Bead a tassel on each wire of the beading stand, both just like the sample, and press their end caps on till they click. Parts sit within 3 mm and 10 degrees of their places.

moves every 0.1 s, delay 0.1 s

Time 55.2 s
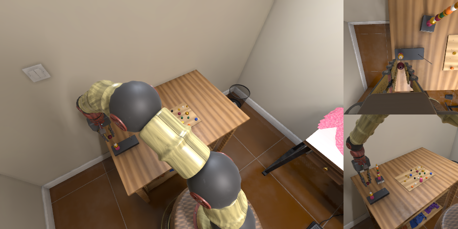C554 R411691358500600500584500554021e480561305

R501524499
R501531500
R501533499
R502530499
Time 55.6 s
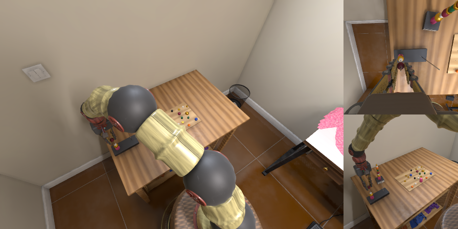C554 R411704358500600500584500554021e477567308

R502522499
R501514499501500500512
R501505499
hold
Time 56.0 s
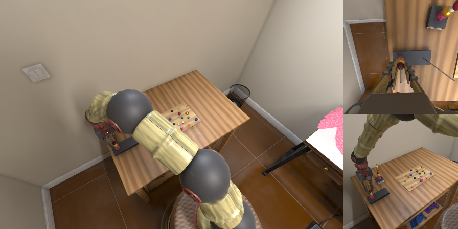C554 R411711357500600500584499554021e474571310

R501498499500500501500
R501498500
hold
hold
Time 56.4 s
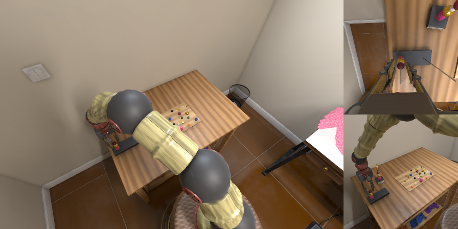C554 R411711358500600500584500554034e475571310

hold
R497494506
R492489514
R487483527
R487481536
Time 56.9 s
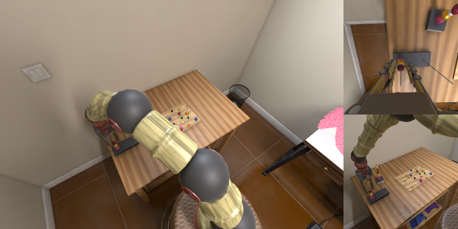C554 R409710361500600500584500554034e474572311

R499482543500499500500
R515487545
R531493543
R540498538501499501500
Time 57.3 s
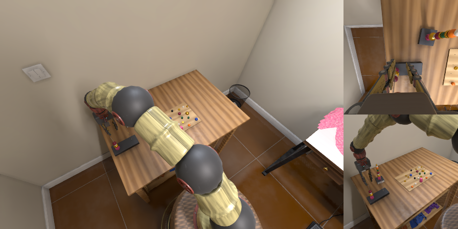C554 R410703380500600500583500555034e477576321

R545502533501498500500
R547505530501498500500
R549508527500498500500
R550510525500498500500
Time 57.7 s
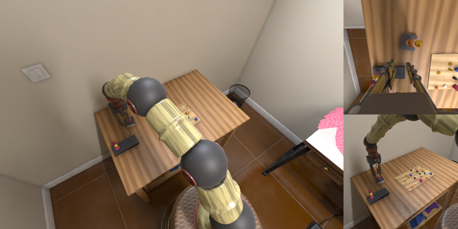C554 R426705392499600500582500557034e484576326

R550510524501498500500
R551510522501498499500
R551511521501498499500
R551512520500498499500
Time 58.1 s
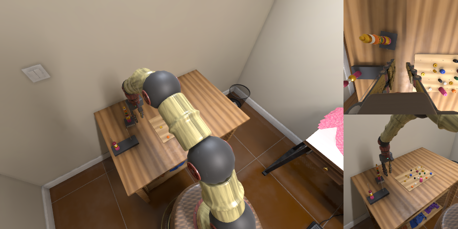C554 R449711404500600500580500560034e495576334

R551514519500498500500
R551515518501498500500
R549516516
R545516515501499499500
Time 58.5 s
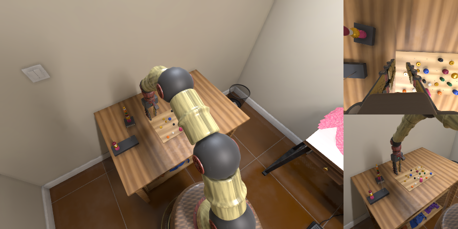C554 R467716411499600500579501562034e503578339

R536516512500499499500
R526516508
R515514503
R506509501
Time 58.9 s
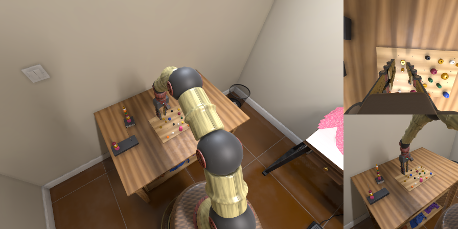C554 R482724416500600500578500563034e509582344

R502504500501500500500
R501501499
R501499499
hold
